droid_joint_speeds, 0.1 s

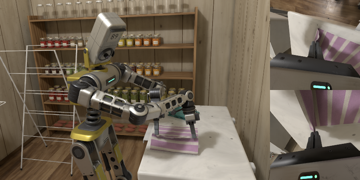R joints 69 -4 -67 56 -138 97 43, 563 -2 941, 24 -19 -95, -11 97 -22, 2. L joints 58 26 -73 116 -119 80 -90, 370 -20 941, 13 -39 -91, -11 91 -40, 2. Torso joints 459. Base. Camera 674 -1103 1535, -34 89 -30, 94 35 -4

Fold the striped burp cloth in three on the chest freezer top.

[-0.06, 0.23, 0.02, 0.26, 0.01, 0.05, 0.08, 0.98, 0.04, -0.12, -0.03, -0.10, 0.05, -0.01, -0.13, 1.00, 0.000, 0.000, 0.000, 0.14]
